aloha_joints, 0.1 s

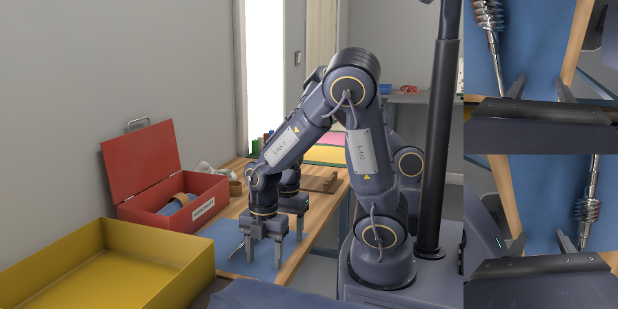R joints -25 52 37 102 -47 62 -2, 315 109 18, 0 0 -100, 100 0 0, 63. L joints 7 8 2 130 -30 44 -72, 317 256 17, 0 0 -100, -100 0 0, 62. Torso joints 422. Camera -61 1112 560, 45 -85 -28, -89 -46 -4
[0.116, 0.146, 0.038, 2.271, -0.527, 0.765, -1.254, 0.56, -0.435, 0.903, 0.648, 1.784, -0.816, 1.079, -0.041, 0.57, 0.422]

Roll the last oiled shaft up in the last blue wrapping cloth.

[0.117, 0.157, 0.035, 2.276, -0.535, 0.750, -1.247, 0.56, -0.436, 0.910, 0.641, 1.789, -0.823, 1.067, -0.035, 0.57, 0.422]
